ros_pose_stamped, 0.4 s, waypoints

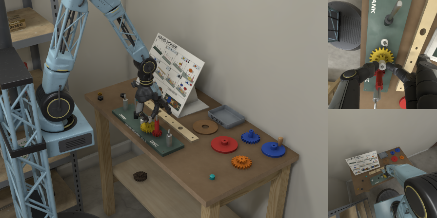R 477 -11 89, 5 1 -100, 97 24 6, 15, tips 0 -20 175, 30 103 173, 0 18 177, -30 95 176. Base. Camera -333 -1745 1321, 39 76 -53, 89 -46 0
pose: {position: {x: 0.4769, y: -0.0114, z: 0.0895}, orientation: {x: 0.616, y: 0.787, z: 0.020, w: 0.019}}
gripper: {position: 0.0149}
thumb: {thumb_x: 0.0000, thumb_y: -0.0202, thumb_z: 0.1752}
index: {index_x: 0.0303, index_y: 0.1029, index_z: 0.1734}
middle: {middle_x: 0.0000, middle_y: 0.0180, middle_z: 0.1771}
ring: {ring_x: -0.0303, ring_y: 0.0950, ring_z: 0.1765}
base: {forward: 0.0000, left: 0.0000, turn_left: 0.000}

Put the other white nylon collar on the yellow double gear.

pose: {position: {x: 0.4769, y: -0.0113, z: 0.0784}, orientation: {x: 0.616, y: 0.787, z: 0.021, w: 0.019}}
gripper: {position: 0.0001}
thumb: {thumb_x: 0.0000, thumb_y: -0.0098, thumb_z: 0.1713}
index: {index_x: 0.0303, index_y: 0.1080, index_z: 0.1700}
middle: {middle_x: 0.0000, middle_y: 0.0021, middle_z: 0.1711}
ring: {ring_x: -0.0303, ring_y: 0.0949, ring_z: 0.1766}
base: {forward: 0.0002, left: 0.0000, turn_left: 0.000}
